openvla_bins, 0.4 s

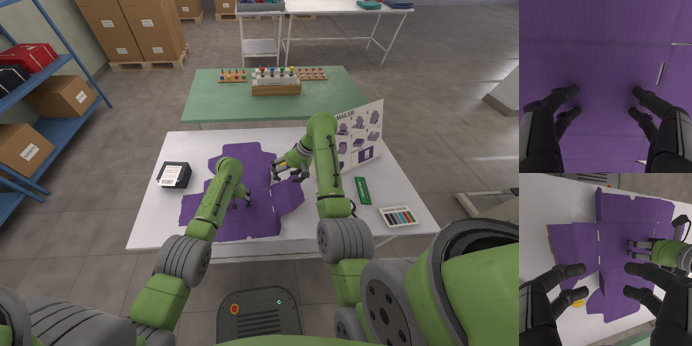R 96 18 724, -32 60 73, -94 -10 -33, 48, tips 18 -32 131, 18 32 131, -18 32 131, -18 -32 131. L -102 134 845, 1 59 81, -99 10 -7, 76, tips 19 46 147, 18 -46 147, -18 -46 146, -18 45 147. Base. Head -7 53. Camera 773, 0 -60 -80

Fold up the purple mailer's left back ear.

95 129 125 131 145 115 137 128 119 139 128 137 141 128 137 140 128 119 140 120 112 116 127 129 128 112 128 119 118 128 132 117 128 138 117 128 125 115 128 128 128 128 128
